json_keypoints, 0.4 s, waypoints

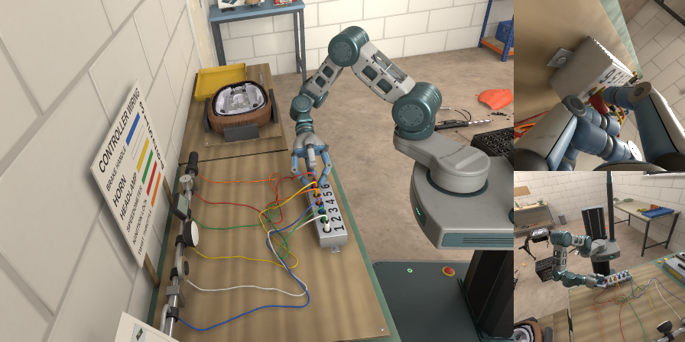R 459 -16 66, -16 85 -51, -9 50 86, 0, tips 0 19 132, 19 0 159, 0 -19 97, -20 0 158. Base. Camera 439 866 790, 17 -78 -60, -98 -12 -12
{"arm": {"points": [477.8, -117.6, 127.4, 460.0, -21.2, 57.5, 458.2, -11.1, 74.7], "thumb": [0.0, 19.0, 132.0], "index": [19.0, 0.0, 159.0], "middle": [0.0, -19.2, 96.6], "ring": [-20.3, 0.0, 158.0]}, "base": [0.0, 0.0, 0.000]}

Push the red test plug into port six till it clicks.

{"arm": {"points": [477.8, -117.7, 131.9, 459.9, -21.3, 62.0, 458.1, -11.2, 79.2], "thumb": [0.0, 25.1, 126.4], "index": [19.8, 0.0, 157.7], "middle": [0.0, -23.4, 96.9], "ring": [-20.2, 0.0, 157.8]}}
